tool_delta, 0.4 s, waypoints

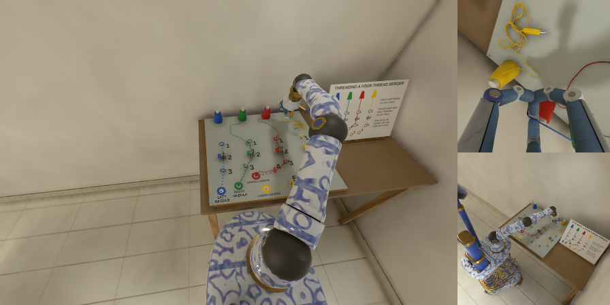R 325 591 763, 6 91 40, -94 18 -29, 0, tips 0 -7 133, 6 4 134, -7 4 133. Base. Head -6 51. Camera 1456, 0 78 62, 100 0 0

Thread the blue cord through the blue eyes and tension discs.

R483491483503495500500t500503498i495496496m504498497 B500500500 E501500
